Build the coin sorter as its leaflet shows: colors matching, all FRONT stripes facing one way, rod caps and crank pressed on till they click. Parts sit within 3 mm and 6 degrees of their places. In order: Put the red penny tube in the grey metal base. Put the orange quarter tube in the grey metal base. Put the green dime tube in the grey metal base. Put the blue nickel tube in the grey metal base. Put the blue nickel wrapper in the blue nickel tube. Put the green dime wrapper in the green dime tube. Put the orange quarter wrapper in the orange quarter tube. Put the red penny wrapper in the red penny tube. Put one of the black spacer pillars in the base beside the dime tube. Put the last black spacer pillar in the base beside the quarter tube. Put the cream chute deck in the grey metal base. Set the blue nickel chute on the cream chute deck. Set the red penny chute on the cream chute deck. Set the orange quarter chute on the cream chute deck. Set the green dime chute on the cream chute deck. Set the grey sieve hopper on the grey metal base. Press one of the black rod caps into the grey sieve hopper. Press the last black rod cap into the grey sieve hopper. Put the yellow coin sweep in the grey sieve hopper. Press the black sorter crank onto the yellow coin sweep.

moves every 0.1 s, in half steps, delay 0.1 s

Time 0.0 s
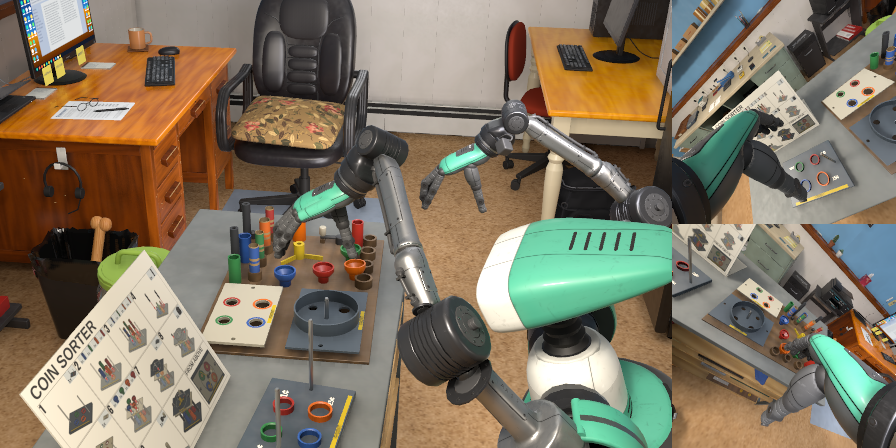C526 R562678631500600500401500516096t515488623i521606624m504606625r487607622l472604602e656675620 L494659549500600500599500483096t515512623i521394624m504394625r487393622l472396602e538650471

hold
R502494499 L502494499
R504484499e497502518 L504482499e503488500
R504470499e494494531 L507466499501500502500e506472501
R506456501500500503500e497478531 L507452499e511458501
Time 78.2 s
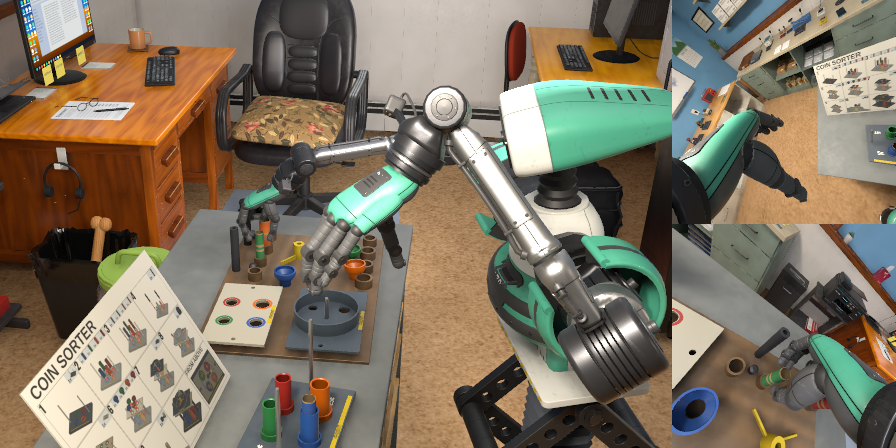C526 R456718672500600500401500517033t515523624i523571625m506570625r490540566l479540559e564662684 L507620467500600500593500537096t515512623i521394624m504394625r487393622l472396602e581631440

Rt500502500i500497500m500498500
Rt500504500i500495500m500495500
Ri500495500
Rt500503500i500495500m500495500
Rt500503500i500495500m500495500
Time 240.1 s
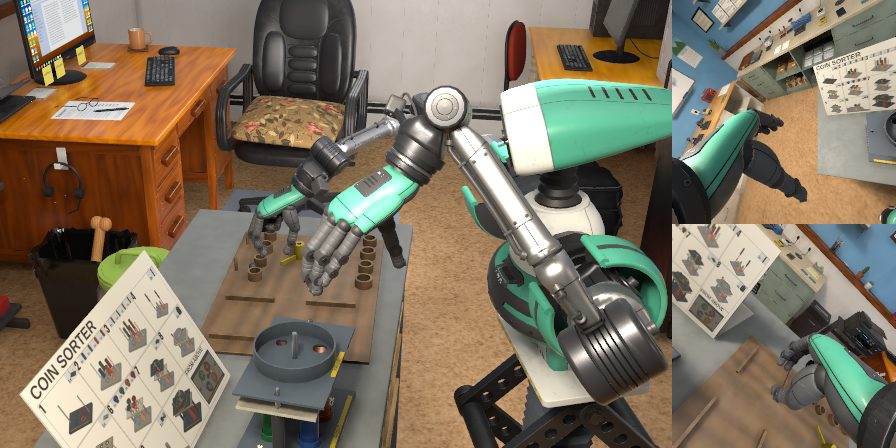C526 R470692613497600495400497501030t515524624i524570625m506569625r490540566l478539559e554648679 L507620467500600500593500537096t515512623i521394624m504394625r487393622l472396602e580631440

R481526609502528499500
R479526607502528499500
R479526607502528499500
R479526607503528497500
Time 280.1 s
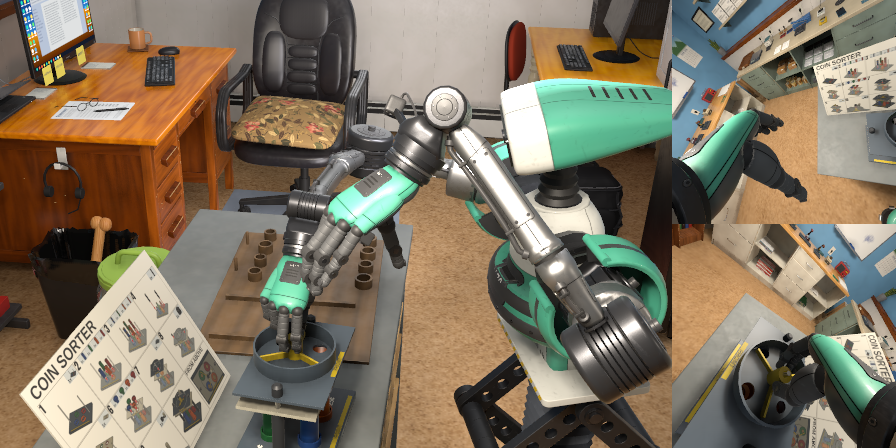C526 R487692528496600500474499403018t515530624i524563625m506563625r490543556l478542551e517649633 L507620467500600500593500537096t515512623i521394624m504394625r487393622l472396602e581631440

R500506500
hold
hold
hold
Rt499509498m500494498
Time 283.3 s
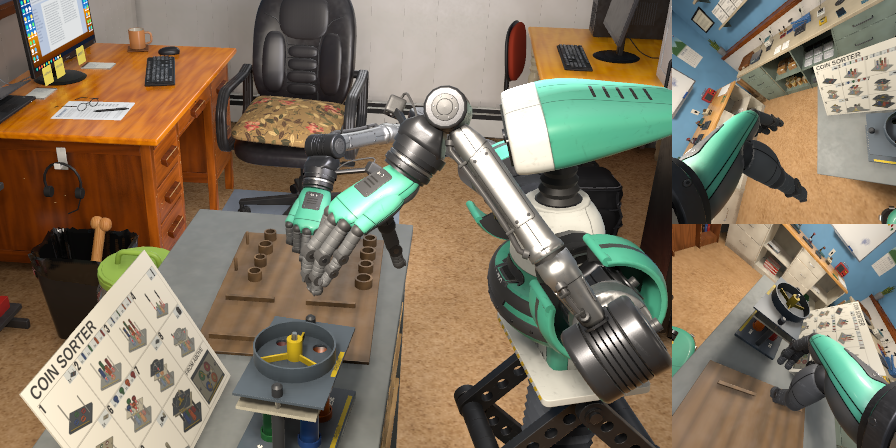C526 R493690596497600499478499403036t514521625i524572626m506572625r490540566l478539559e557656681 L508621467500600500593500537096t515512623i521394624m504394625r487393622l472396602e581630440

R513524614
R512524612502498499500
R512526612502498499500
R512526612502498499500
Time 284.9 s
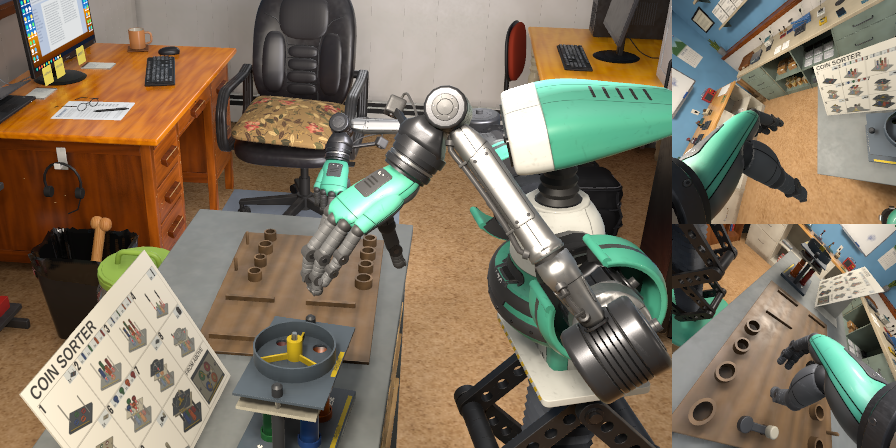C526 R502714689500600499483499401036t514521625i524572626m506572625r490540566l478539559e579658687 L507620467500600500593500537096t515512623i521394624m504394625r487393622l472396602e581631440

R505552560503498500500
R503544532
R500530510
R500516500
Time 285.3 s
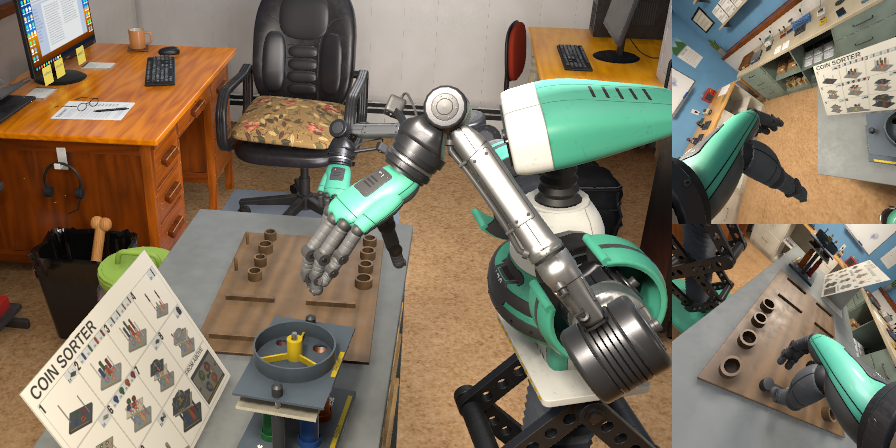C526 R503724700500600499484499401036t514521625i524572626m506572625r490540566l478539559e574660687 L507620467500600500593500537096t515512623i521394624m504394625r487393622l472396602e581631440

R499508498
hold
hold
R500500500
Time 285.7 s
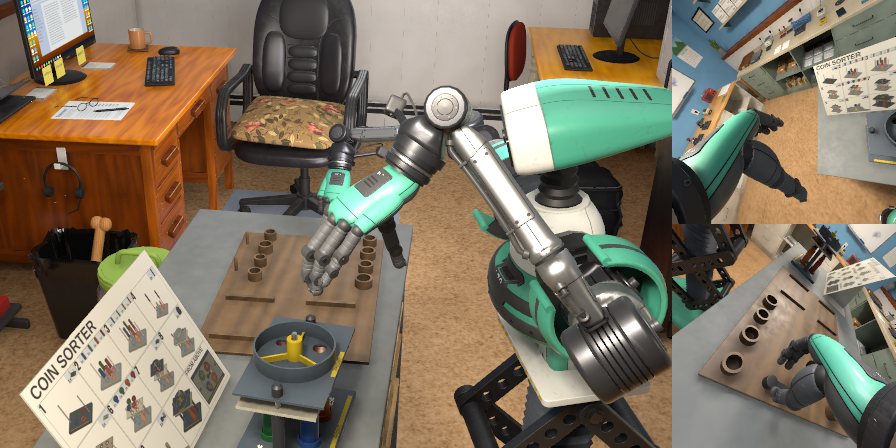C526 R503725700500600500484500401036t514521625i524572626m506572625r490540566l478539559e574660687 L507620467500600500593500537096t515512623i521394624m504394625r487393622l472396602e581631440

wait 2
R500514503
R499532506502498499500
R499540506
R499538506
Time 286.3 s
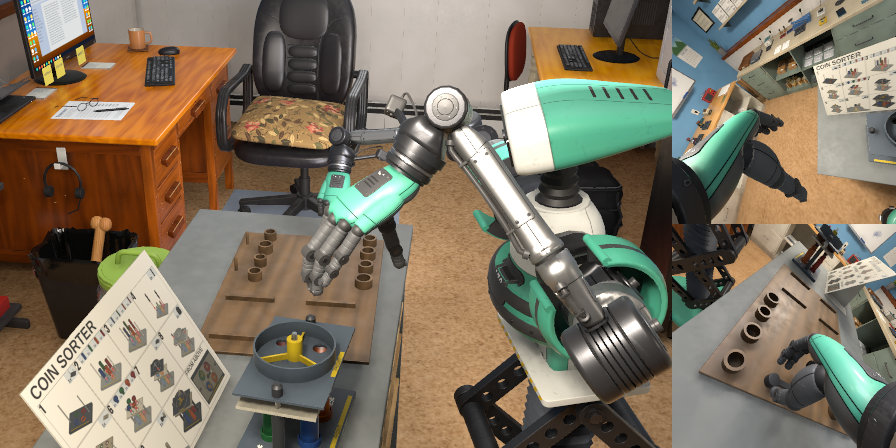C526 R503728701500600500484500401036t514521625i524572626m506572625r490540566l478539559e573660686 L508620467500600500593500537096t515512623i521394624m504394625r487393622l472396602e581631440

R500522503
R500508500
hold
hold
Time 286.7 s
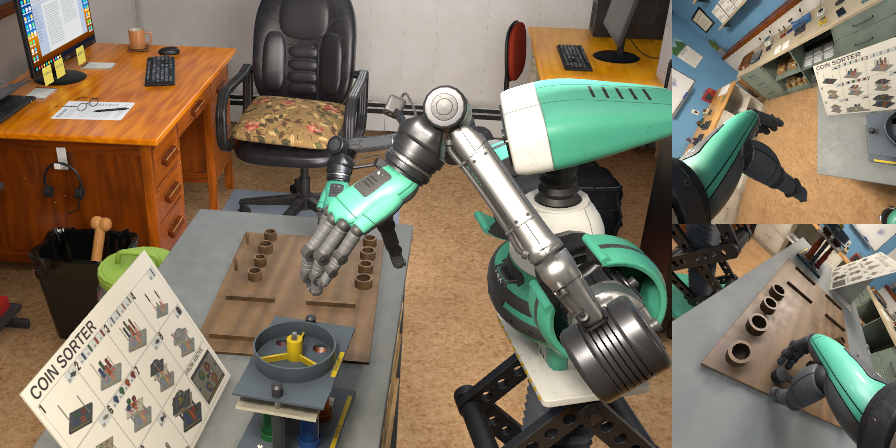C526 R503734701500600500485500401036t514521625i524572626m506572625r490540566l478539559e570661686 L507620467500600500593500537096t515512623i521394624m504394625r487393622l472396602e581631440

Rt501504500i500497500m500497500
Rt501506500i500494500m500495500
Rt500506500
Rt500505500i500494500m500495500
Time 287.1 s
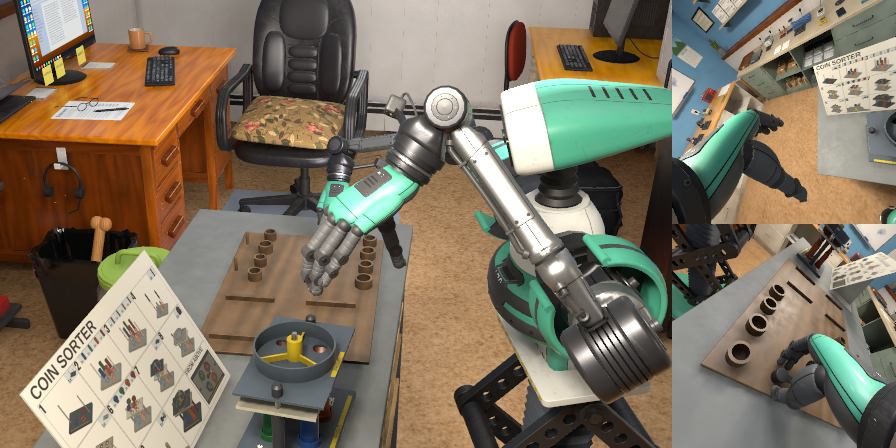C526 R503734701500600500485500401031t515524625i524569626m506570625r490540566l478539559e570661686 L507620467500600500593500537096t515512623i521394624m504394625r487393622l472396602e581631440

Rt500505500i500494500m500495500
Rt500505500i500494500m500495500
Rt500505500i500494500m500495500
Rt500502499i500498499m500499499
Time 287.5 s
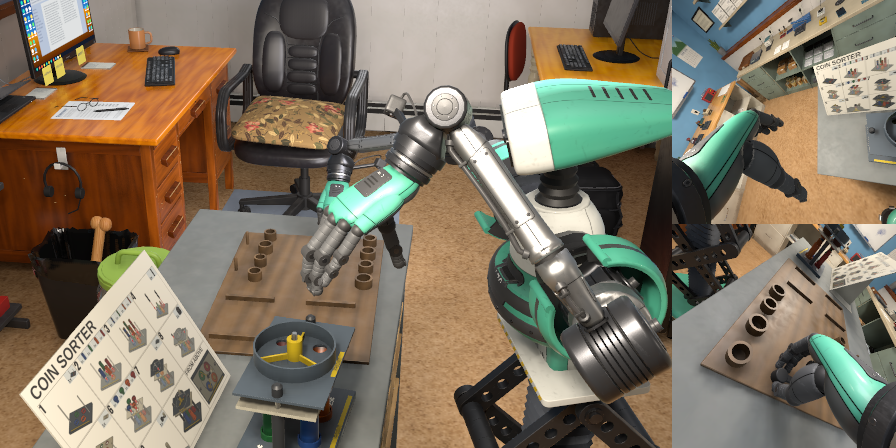C526 R503734701500600500485500401019t515529625i524563626m506564626r490540566l478539559e570661686 L507620467500600500593500537096t515512623i521394624m504394625r487393622l472396602e581631440

Rt501512496i499494498m500495498r500500499l501500499
Rt502523492i498489496m500491496r500500497l501500497
R500498500t503530488i497485494m500487494
R502486499t503528489r500500497
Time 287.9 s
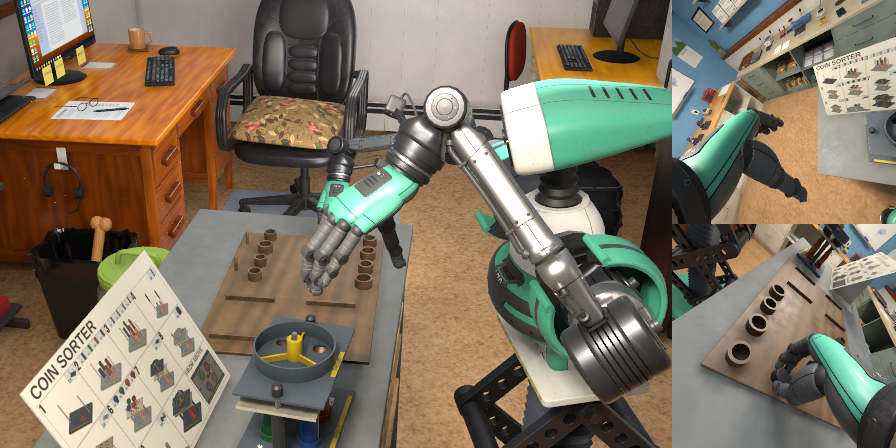C526 R503734701500600500485500401016t515531624i524561626m506562625r490540564l479539558e570661686 L507620467500600500593500537096t515512623i521394624m504394625r487393622l472396602e581631440

R502472496500502500500m499487494r500500497l500500498
R499454480500510500500t504528489i498486495l500500498
R496440457500518500500r500500497l500501498
R491440430500524500500r500500497l501501498
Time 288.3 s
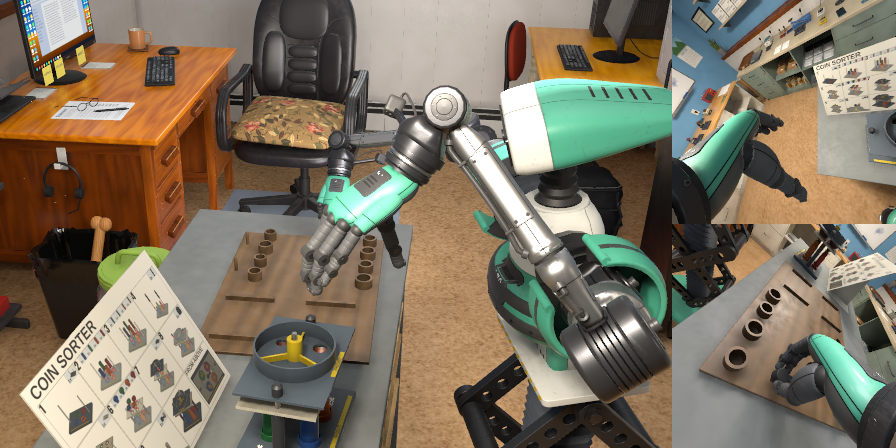C526 R503727698500600500480500402015t515532624i524561625m506562625r490540561l479540555e577659687 L507620467500600500593500537096t515512623i521394624m504394625r487393622l472396602e581631440

R489450405500528500500e563494508
R489456395498530501500r500501498l500501498e559500503
R489458392498530501500
R489458392498530501500
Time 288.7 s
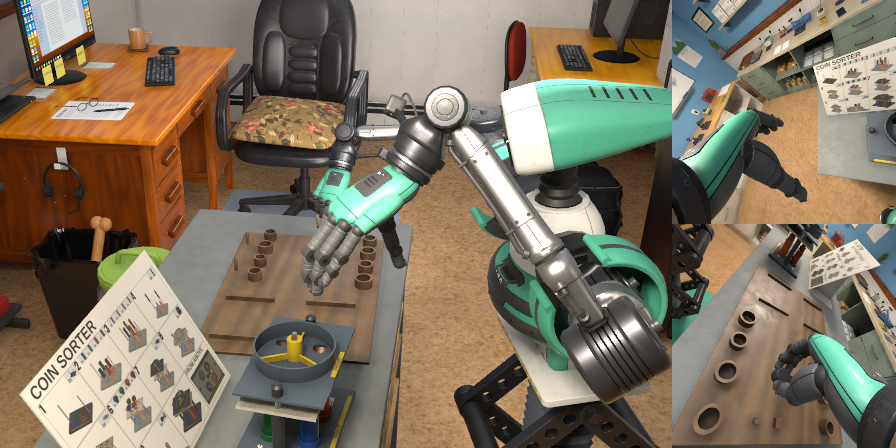C526 R501716679500600501461501408015t515532624i525561625m505562625r491540558l479541553e589658688 L507620467500600500593500537096t515512623i521394624m504394625r487393622l472396602e581631440

R488460391497532500500r499501499l500501498
R487458392497532500500
R487458392498530501500
R489460392500530500500t505528489r500501499
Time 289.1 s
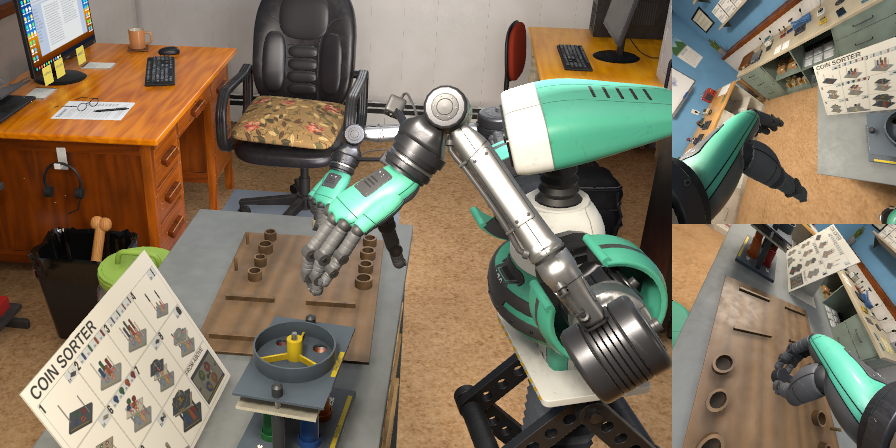C526 R498708656500600501441501419015t515532624i525561625m505562625r490542557l478542551e593656688 L508620467500600500593500537096t515512623i521394624m504394625r487393622l472396602e581631440

R489462392500530500500
R488462391498530501500
R488462391497530500500
R488462391497530500500
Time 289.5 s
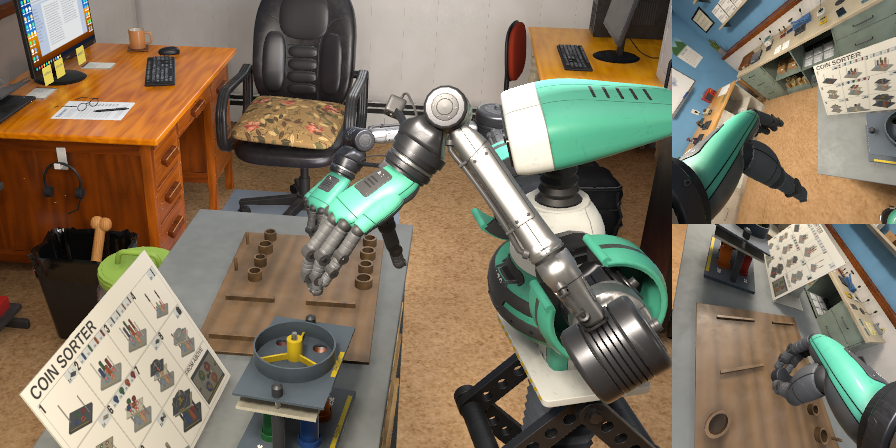C526 R496700634500600501426501433015t515532624i525561625m505562625r490542556l478542550e587655688 L508620467500600500593500537096t515512623i521394624m504394625r487393622l472396602e581631440

R488464391500530500500
R488466388500532500500
R488466388498532501500
R488466388498530501500e380502464
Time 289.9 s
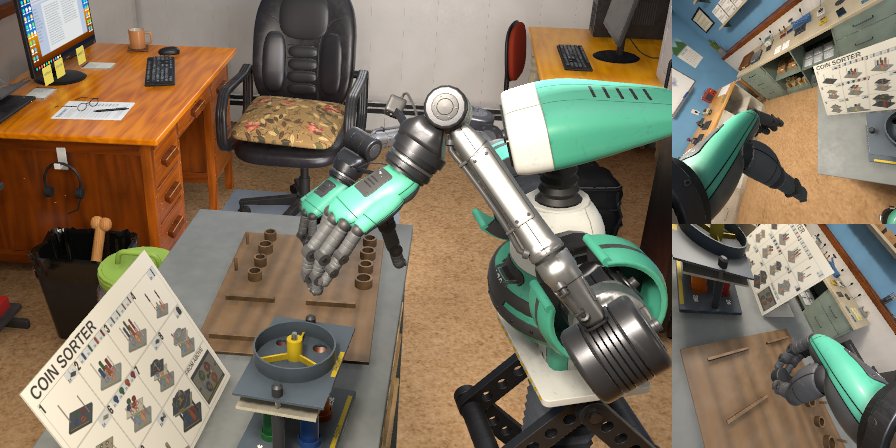C526 R495693614501600501414501449015t516532624i525561625m505562625r490542556l478542550e574657687 L508620467500600500593500537096t515512623i521394624m504394625r487393622l472396602e581631440

R488468388500530500500e372494448
R488468388500530500500e369486429
R488472388500530500500e375482414
R488472388500530500500
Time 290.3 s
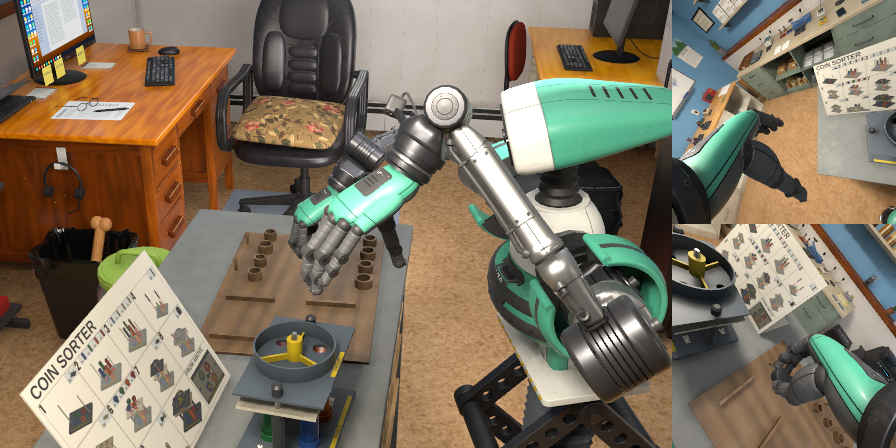C526 R492687591501600500405501468015t516532624i525561625m505562625r490542556l478542550e548656676 L507620467500600500593500537096t515512623i521394624m504394625r487393622l472396602e581631440

R490472387500530500500
R490472387501530502500
R490472387501530502500
R490474387498530501500e443468368
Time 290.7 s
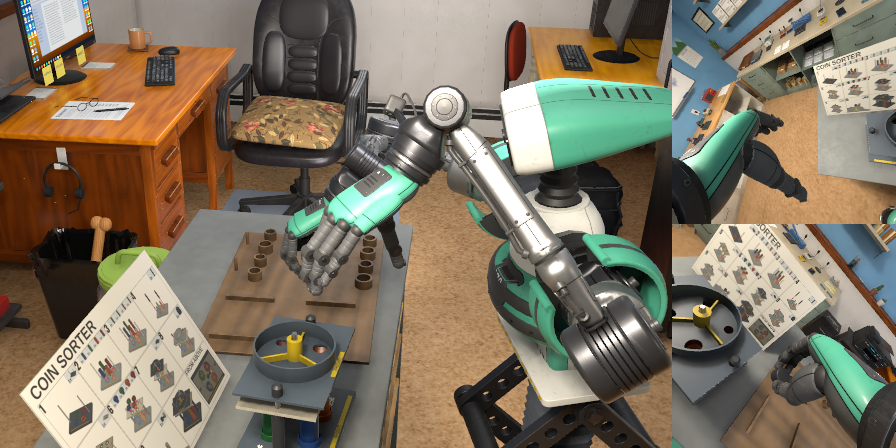C526 R490680564500600501400501493015t516532624i525561625m505562625r490542556l478542550e522650646 L507620467500600500593500537096t515512623i521394624m504394625r487393622l472396602e581631440

R490474387498530501500e463452370
R490474387500530500500e484428371 Le503498500
R492474390501528502500e500428371
R494496407500526503500e509448391
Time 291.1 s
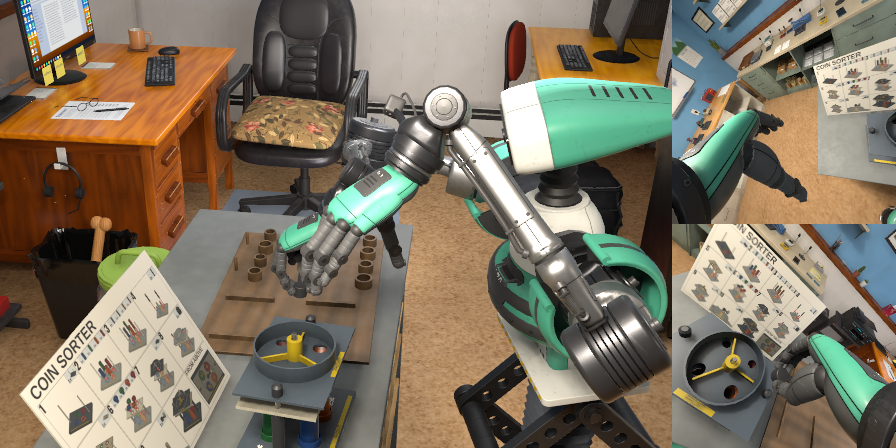C526 R487675541501600501401501515015t516532624i525561625m505562625r490542556l478542550e517637618 L507620467500600500593500537096t515512623i521394624m504394625r487393622l472396602e582630440

R494514430498522501500e512468417
R496526464498514501500t503528488i496485494m500488495r500501500e504496455
R497524490498506501500e499508486
R500518503
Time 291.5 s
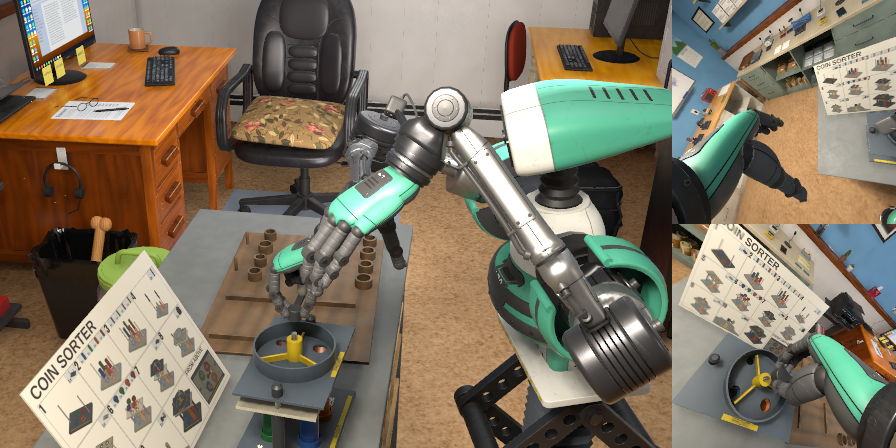C526 R487678528500600501404500528015t515532624i524561625m506562625r490543556l478542550e518634607 L507620466500600500593500537096t515512623i521394624m504394625r487393622l472396602e582630440

R500508503
hold
R500500500
hold
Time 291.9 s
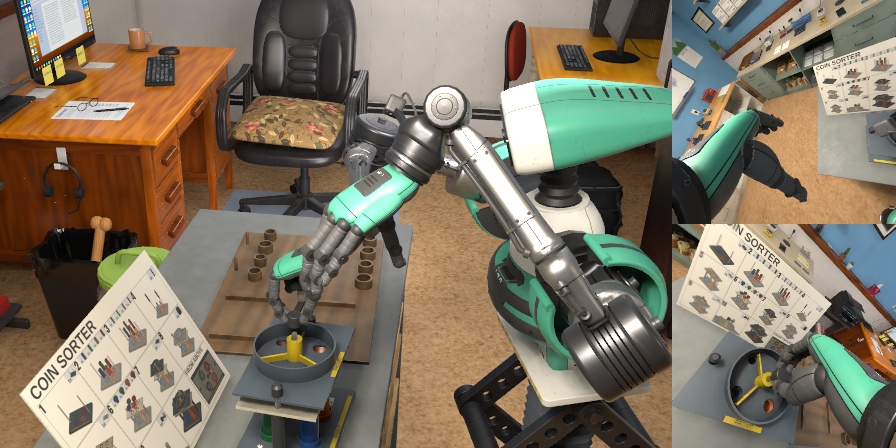C526 R486680529500600501404500528015t515532624i523561625m506562625r490543556l478542550e518635607 L507620467500600500593500537096t515512623i521394624m504394625r487393622l472396602e582630440

R500500500
hold
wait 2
R500500500499500498500
R499504498498502494500
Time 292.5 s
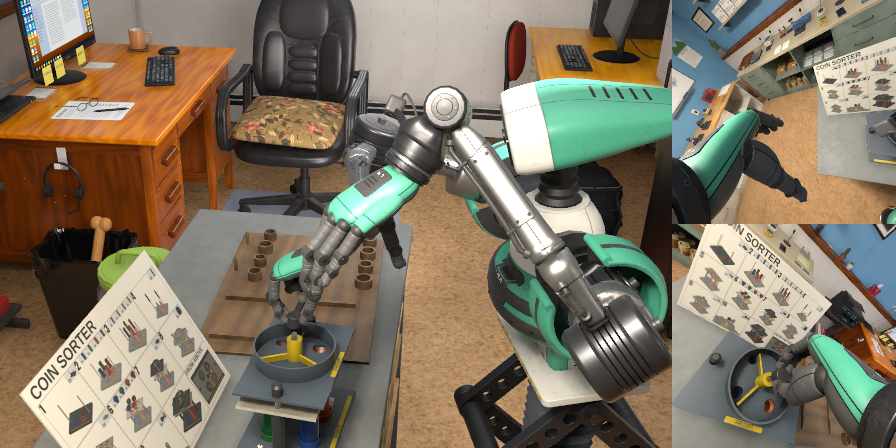C526 R486680528500600500404500528015t515532624i523561625m506562625r490543556l478542550e518635607 L507620467500600500593500537096t515512623i521394624m504394625r487393622l472396602e582630440

R499506498498502491500
R499508498498500491500
R499508498499500493500
R500510500
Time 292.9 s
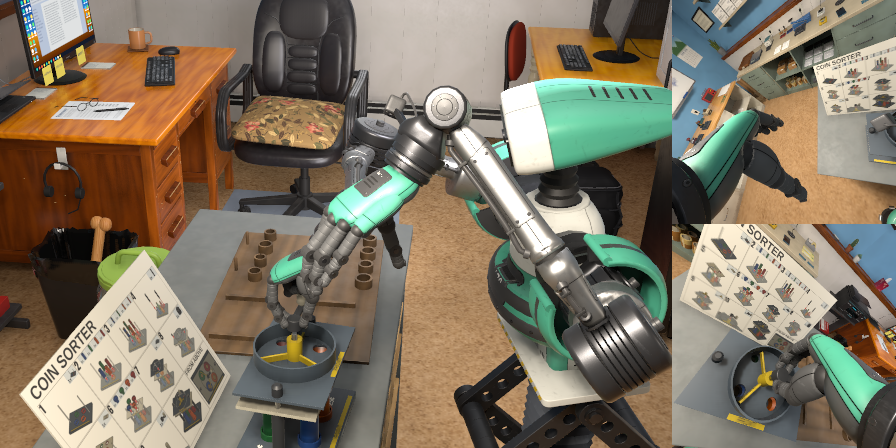C526 R486681528506600499404506529015t515532624i523561625m506562625r490543556l478542550e518636607 L507620467500600500593500537096t515512623i521394624m504394625r487393622l472396602e582630440

R500510500
R500512500
R500510500t502527489
R501510502
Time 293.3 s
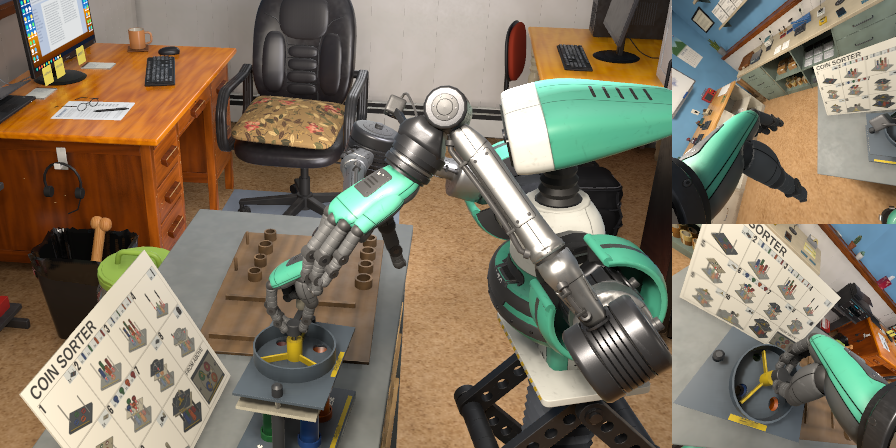C526 R486684528507600499405507529015t515532624i523561625m506562625r490543556l478542550e517638607 L507620467500600500593500537096t515512623i521394624m504394625r487393622l472396602e582630440

R501510502
R500510500
R500506500
hold
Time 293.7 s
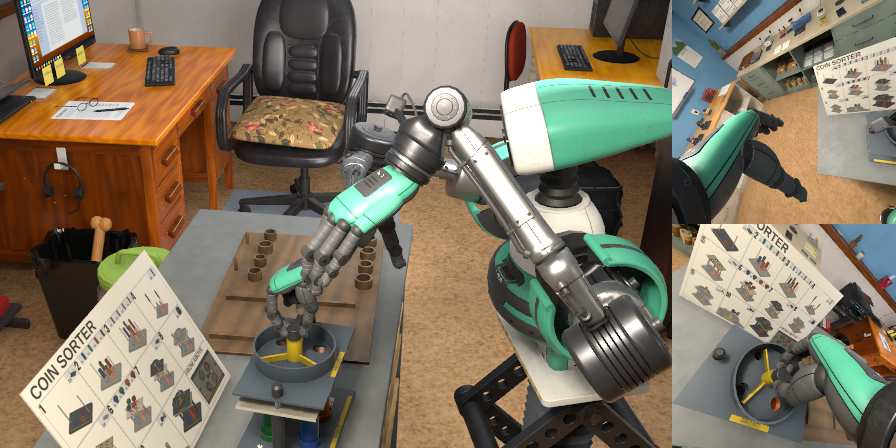C526 R486686528507600499405507529015t515532624i523561625m506562625r490543556l478542550e517639607 L507620467500600500593500537096t515512623i521394624m504394625r487393622l472396602e582630440

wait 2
R500506500500502500500
R500512500500504500500
R501516502
R503520500
